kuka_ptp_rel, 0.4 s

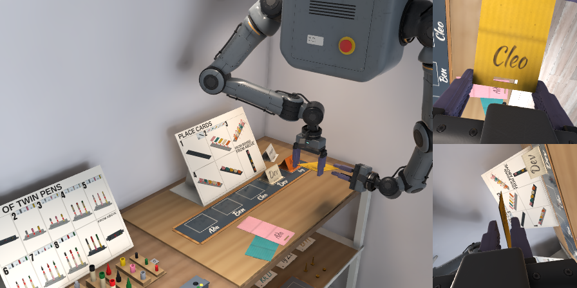R joints 11 7 -48 35 -64 42 72, 238 72 169, 1 100 0, -31 0 -95, 20. L joints -20 40 -61 125 2 -81 66, 93 117 219, 0 0 -100, 0 -100 0, 89. Torso joints 786. Base. Camera -1274 -601 1004, 70 58 -42, 65 -76 1

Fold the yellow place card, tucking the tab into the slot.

R: PTP_REL {A1 -0.05, A2 -0.02, A3 0.06, A4 0.06, A5 0.01, A6 -0.08, A7 0.00}
R: GRIP(3.0)
L: GRIP(81.4)
